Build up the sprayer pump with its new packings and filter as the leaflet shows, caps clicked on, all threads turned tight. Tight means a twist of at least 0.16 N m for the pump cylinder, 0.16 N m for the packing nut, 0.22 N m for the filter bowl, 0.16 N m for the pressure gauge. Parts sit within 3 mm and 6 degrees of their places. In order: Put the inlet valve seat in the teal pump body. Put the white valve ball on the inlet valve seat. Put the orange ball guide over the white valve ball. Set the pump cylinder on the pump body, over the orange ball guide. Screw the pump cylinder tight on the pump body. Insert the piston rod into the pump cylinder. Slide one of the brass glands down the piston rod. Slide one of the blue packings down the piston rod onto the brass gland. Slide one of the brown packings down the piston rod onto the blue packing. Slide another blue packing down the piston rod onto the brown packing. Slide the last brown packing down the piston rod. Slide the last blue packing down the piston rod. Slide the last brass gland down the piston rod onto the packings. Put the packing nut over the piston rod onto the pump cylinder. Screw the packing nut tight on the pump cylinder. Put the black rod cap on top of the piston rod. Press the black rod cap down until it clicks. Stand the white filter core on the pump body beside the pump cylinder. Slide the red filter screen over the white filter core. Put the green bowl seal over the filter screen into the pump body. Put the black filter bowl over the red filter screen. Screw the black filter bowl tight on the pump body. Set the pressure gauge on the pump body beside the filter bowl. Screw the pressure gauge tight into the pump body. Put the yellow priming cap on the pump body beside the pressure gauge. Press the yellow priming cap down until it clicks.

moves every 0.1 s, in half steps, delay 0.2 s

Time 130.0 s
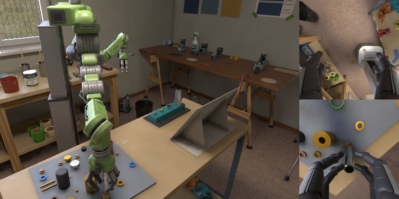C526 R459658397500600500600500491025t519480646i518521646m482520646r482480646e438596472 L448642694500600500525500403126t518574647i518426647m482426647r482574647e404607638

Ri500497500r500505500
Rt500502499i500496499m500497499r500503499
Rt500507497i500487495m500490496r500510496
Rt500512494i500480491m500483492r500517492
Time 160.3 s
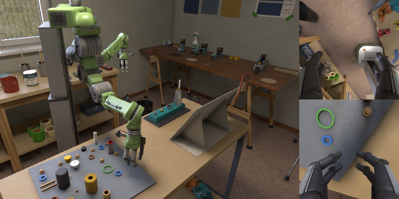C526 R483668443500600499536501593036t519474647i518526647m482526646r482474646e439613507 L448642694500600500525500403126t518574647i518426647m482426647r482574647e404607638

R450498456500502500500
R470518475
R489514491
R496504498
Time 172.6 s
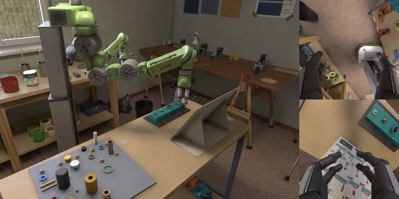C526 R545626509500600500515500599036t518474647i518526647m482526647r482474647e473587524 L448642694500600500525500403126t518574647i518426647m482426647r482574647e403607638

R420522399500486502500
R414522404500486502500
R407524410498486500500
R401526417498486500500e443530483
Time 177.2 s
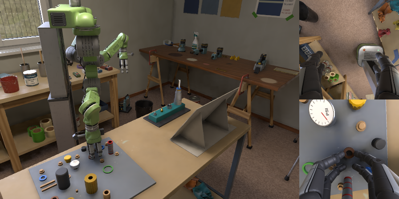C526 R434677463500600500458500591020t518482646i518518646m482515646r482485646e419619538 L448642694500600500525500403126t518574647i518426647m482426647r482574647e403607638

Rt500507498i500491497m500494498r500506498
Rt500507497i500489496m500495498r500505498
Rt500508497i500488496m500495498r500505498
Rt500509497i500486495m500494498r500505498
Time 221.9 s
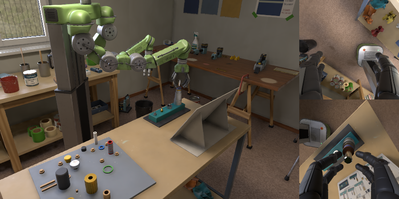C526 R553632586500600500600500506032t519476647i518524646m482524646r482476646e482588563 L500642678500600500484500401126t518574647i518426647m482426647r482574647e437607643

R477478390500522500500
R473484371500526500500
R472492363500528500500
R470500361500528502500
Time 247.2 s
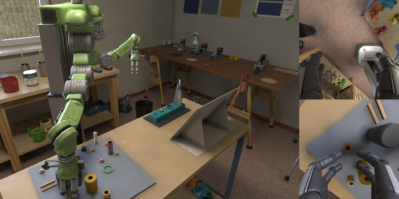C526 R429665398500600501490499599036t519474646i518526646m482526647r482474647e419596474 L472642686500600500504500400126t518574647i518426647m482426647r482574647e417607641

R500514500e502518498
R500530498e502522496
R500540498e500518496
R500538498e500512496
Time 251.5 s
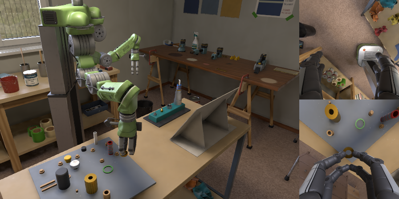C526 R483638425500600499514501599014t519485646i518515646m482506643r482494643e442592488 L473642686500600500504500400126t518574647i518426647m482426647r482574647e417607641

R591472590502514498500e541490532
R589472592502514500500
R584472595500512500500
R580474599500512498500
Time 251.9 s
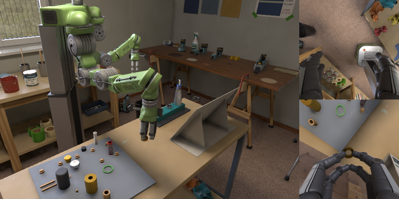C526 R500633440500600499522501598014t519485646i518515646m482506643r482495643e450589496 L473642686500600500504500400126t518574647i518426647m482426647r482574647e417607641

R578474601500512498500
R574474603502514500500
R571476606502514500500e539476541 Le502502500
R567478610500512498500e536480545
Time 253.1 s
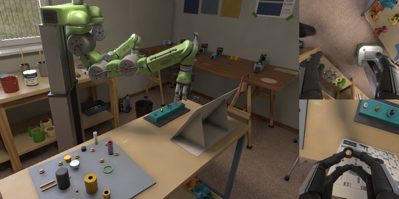C526 R546618511499600499550501587014t519485646i518515646m482506643r482494643e475580523 L473642686500600500504500400126t518574647i518426647m482426647r482574647e417607641

R529482625500514498500
R523484626500514498500
R519484626502514498500
R513486626502514500500
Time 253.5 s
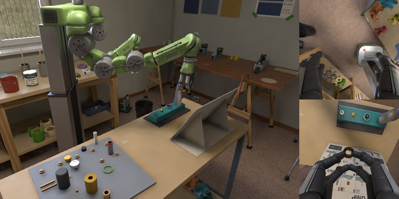C526 R554615537500600499558501581014t519485646i518515646m482506643r482494643e482578536 L473642687500600500504500400126t518574647i518426647m482426647r482574647e417607641

R509486627502514500500
R506490623500514498500
R500492614500512498500
R496498594502510498500
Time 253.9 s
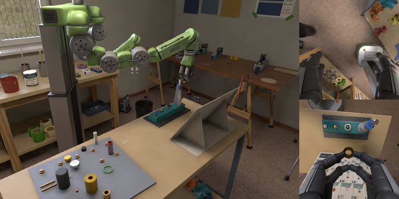C526 R558612564499600499566501575014t519485646i518515646m482506643r482495643e487575550 L473642687500600500504500400126t518574647i518426647m482426647r482574647e417607641

R497502564
R495506534
R497502512
hold
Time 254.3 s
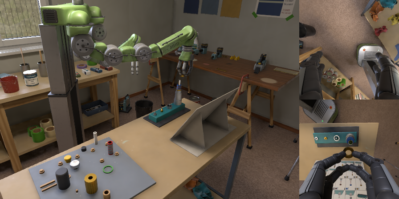C526 R558612585499600499572501570014t519485646i518515646m482506643r482494643e489573561 L473642687500600500504500400126t518574647i518426647m482426647r482574647e417607641

hold
hold
hold
hold
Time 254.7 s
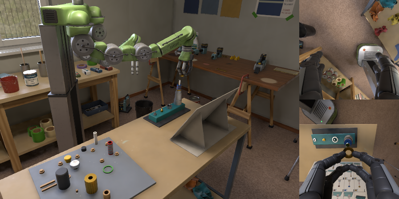C526 R559612586500600500572500570014t519485646i518515646m482506643r482494643e489573562 L473642687500600500504500400126t518574647i518426647m482426647r482574647e417607641

R495498494
R493498491
hold
hold
hold
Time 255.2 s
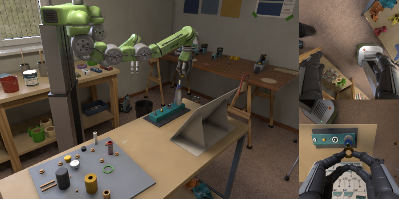C526 R558612586500600500572500570014t519485646i518515646m482506643r482494643e489574561 L473642687500600500504500400126t518574647i518426647m482426647r482574647e417607641

R492506503
R485514509
R485522511
R487524507
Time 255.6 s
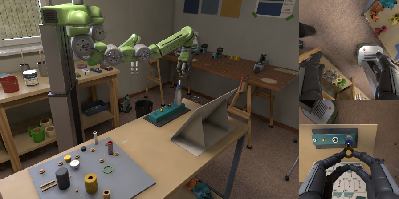C526 R557614586500600500572500570014t519485646i518515646m482506643r482494643e488574561 L473642687500600500504500400126t518574647i518426647m482426647r482574647e417607641

R492522501
R494520497
R496520498
R496524498
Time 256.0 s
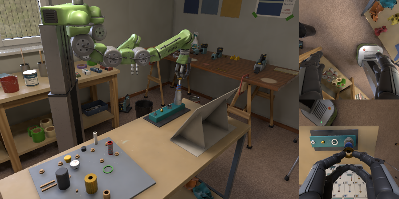C526 R556618588500600500572500570014t519485646i518515646m482506643r482494643e487579562 L473642687500600500504500400126t518574647i518426647m482426647r482574647e417607641

R498530498
R496534498
R496530496
R496524496
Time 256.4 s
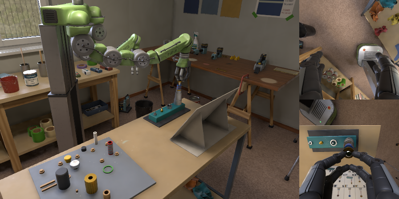C526 R556625588500600500572500570014t519485646i518515646m482506643r482495643e486582562 L473642687500600500504500400126t518574647i518426647m482426647r482574647e417607641

R496516498
hold
hold
hold
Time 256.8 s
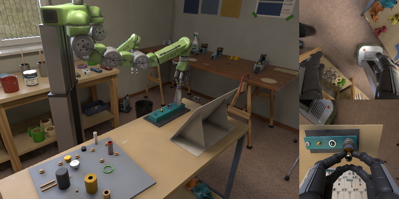C526 R556629588500600500572500570014t519485646i518515646m482506643r482494643e486586562 L473642687500600500504500400126t518574647i518426647m482426647r482574647e417607641

Rt500511495i500483493m500492496r500508496
Rt500503498i500493497m500502500r500497500
Rt500494500i500505500m500514503r500486503
Rt500491500i500509500m500518503r500482503
Rt500490501i500511501r500485503
Ri500507501m500508501
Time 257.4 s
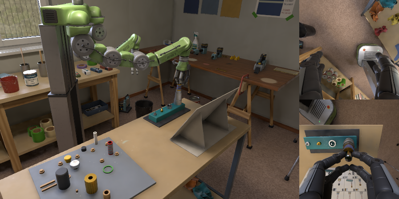C526 R556629588500600500572500570015t519484646i518515646m482509644r482491644e486586562 L473642687500600500504500400126t518574647i518426647m482426647r482574647e417607641

Rt500498500i500502500
hold
Rt500501500
hold
hold
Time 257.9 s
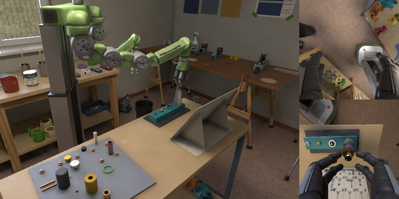C526 R556629588500600500572500570032t519476646i518524646m482524647r482476647e486586562 L473642687500600500504500400126t518574647i518426647m482426647r482574647e417607641

R496476496t500494500i500506500m500507500r500494500
R497452490t500492500i500508500m500508500r500492500
R499430466500496500500m500507500
R497424438500490500500
R496434405500478500500
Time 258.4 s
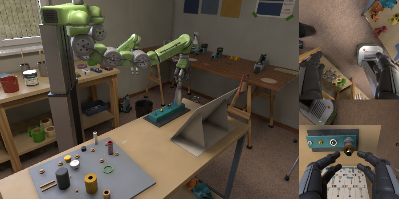C526 R556623587500600500571500570044t519470647i518529646m482530647r482471647e486584562 L473642687500600500504500400126t518574647i518426647m482426647r482574647e417607641

R492456381500468502500
R487476368500464502500
R481488364498464500500
R475498365498464500500
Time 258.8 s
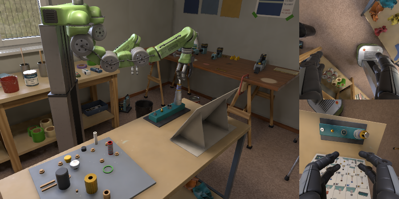C526 R556612570500600500561500579048t519468647i518532646m482532647r482468647e486577553 L473642687500600500504500400126t518574647i518426647m482426647r482574647e417607641

R471502367498464502500
R467508371500466502500
R465512371500466502500
R459516374498466502500
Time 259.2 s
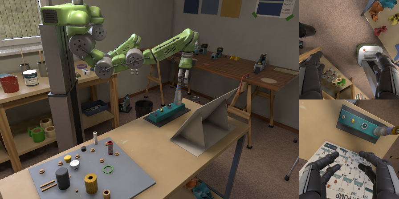C526 R551610539501600500535500594048t519468647i518532646m482532647r482468647e480576538 L473642687500600500504500400126t518574647i518426647m482426647r482574647e417607641

R454516376498466502500
R450518379500466500500
R446520381500466500500
R442522385498468502500
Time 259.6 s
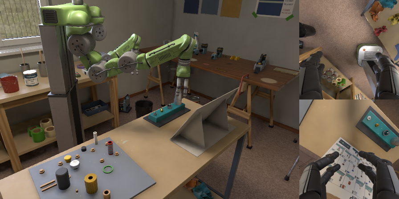C526 R543614513500600500511500599048t519468647i518532646m482532647r482468647e472577526 L473642686500600500504500400126t518574647i518426647m482426647r482574647e417607641

R439522386498468502500
R435524390498468500500e457506460
R429526392498468500500e457510462
R425526395498468500500e459516462
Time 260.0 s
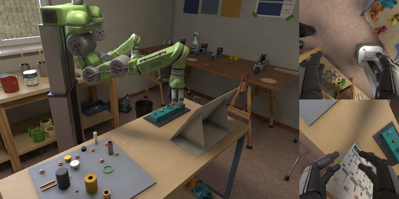C526 R531619488500600500487500599048t519468647i518532646m482532647r482468647e464580516 L473642686500600500504500400126t518574647i518426647m482426647r482574647e417607641

R422528397500466500500
R420528401500466500500
R416530405498466502500e465520467
R413532408498466502500e463520469
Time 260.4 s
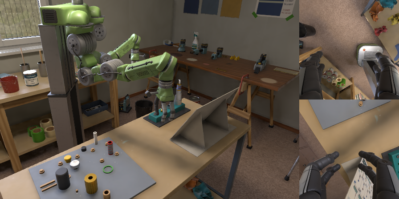C526 R518624469501600500467500594048t519468647i518532646m482532647r482468647e454582508 L473642686500600500504500400126t518574647i518426647m482426647r482574647e417607641

R411532412498466500500e462516471
R407532416498466500500e460510473
R403534417498466500500e462512473
R400536423500466500500
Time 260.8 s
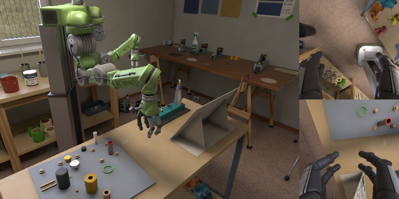C526 R498632446501600500442500581048t519468647i518532646m482532647r482468647e446586501 L473642686500600500504500400126t518574647i518426647m482426647r482574647e417607641

R398538427500466502500
R397538431498464502500
R395540435498464500500
R393542441498464500500
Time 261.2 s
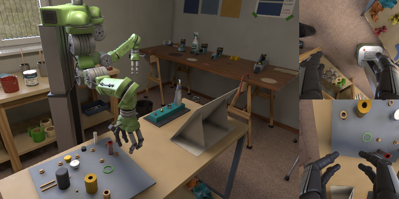C526 R477640430500600501423500564048t519468647i518532646m482532647r482468647e438588495 L473642686500600500504500400126t518574647i518426647m482426647r482574647e417607641

R392542445498462500500
R398544451498462500500
R407542460498466500500
R430536472498480502500
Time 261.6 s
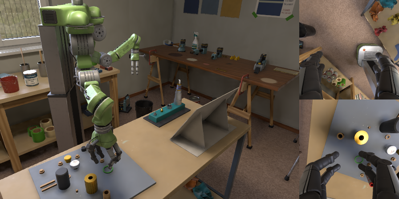C526 R455649417501600501409500541048t519468647i518532646m482532647r482468647e429591490 L473642686500600500504500400126t518574647i518426647m482426647r482574647e417607641

R455528484498492502500
R478514494
hold
R500498502
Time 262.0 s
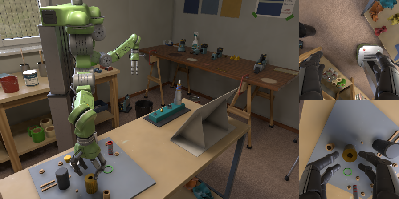C526 R443656411500600500404500529048t519468647i518532646m482532647r482468647e424593486 L472642686500600500504500400126t518574647i518426647m482426647r482574647e417607641

hold
R500500502
R500512504
R499526508e500528504 Le500498500
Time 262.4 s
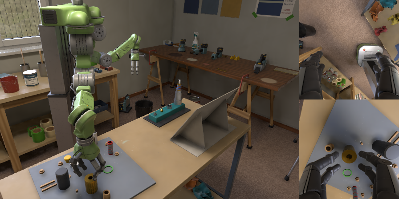C526 R442657411500600500404500529048t519468647i518532646m482532647r482468647e424593486 L473642686500600500504500400126t518574647i518426647m482426647r482574647e417607641

R499538506
R500542504
R500538502
R498536502
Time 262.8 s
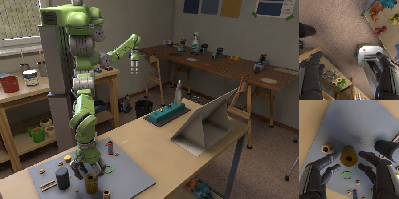C526 R442663412500600500404500529048t519468647i518532646m482532647r482468647e424598487 L473642686500600500504500400126t518574647i518426647m482426647r482574647e417607641

R498530502
R498520502
R498510502
hold
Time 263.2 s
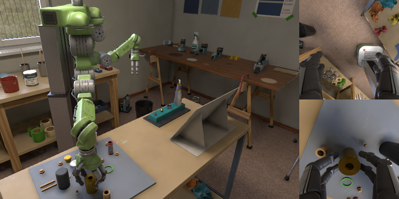C526 R442671412500600500404500529048t519468647i518532646m482532647r482468647e424601486 L473642686500600500504500400126t518574647i518426647m482426647r482574647e417607641

hold
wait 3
R499498506
hold
hold
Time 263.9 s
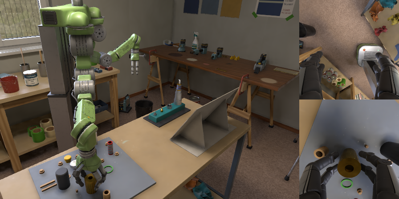C526 R442672412500600500404500529048t519468647i518532646m482532647r482468647e424602487 L473642686500600500504500400126t518574647i518426647m482426647r482574647e417607641

hold
Rt500504500i500496500m500496500r500504500
R498498500t500509500i500491500m500491500r500510500
Rt500512500i500488500m500488500r500512500
Rt500503499i500496499m500496499r500504499
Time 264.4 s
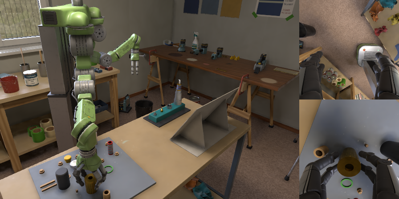C526 R442671412500600500404500529048t519468647i518532646m482532647r482468647e424602487 L473642686500600500504500400126t518574647i518426647m482426647r482574647e417607641

Rt500508497i500488496m500489496r500511496
Rt500513495i500481493m500482493r500517493
R498498502t500514496i500480494m500482494r500517494
Rt500513496i500481494m500484495
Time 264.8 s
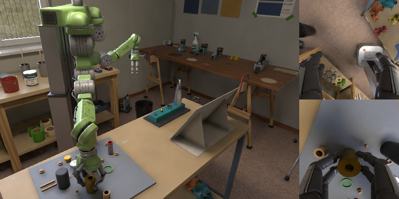C526 R442672412500600500404500529033t519475646i518524646m482523646r482478646e424602487 L473642686500600500504500400126t518574647i518426647m482426647r482574647e417607641

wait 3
R498494502
R498474502
R502452502
R523434512500496500500t499515494i500479492m500482493r500518493
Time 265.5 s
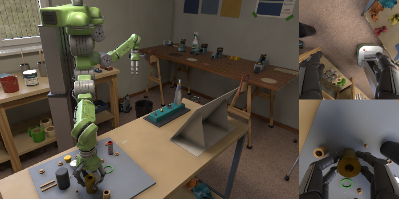C526 R442671412500600500404500529031t519476646i518523646m482521645r482479645e424602487 L473642686500600500504500400126t518574647i518426647m482426647r482574647e417607641

R550426526500488500500t499514495i500480493m500484494r500517494
R577428539500474500500t499516494i500477491m500481493r500519493
R596436550500464500500t500518493i500474489m500478491r500522491
R603446559502460500500t500519493i500473489m500476491r500523491
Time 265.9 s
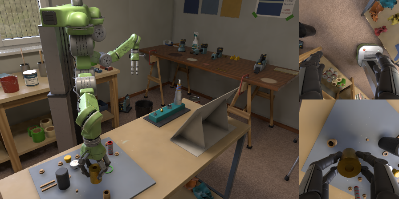C526 R449658415500600499403500524031t519477646i518523646m482521645r482480645e425598489 L472642686500600500504500400126t518574647i518426647m482426647r482574647e417607641

R603450565502460500500
R603452569500460500500
R600454575500460498500
R596456578502460498500
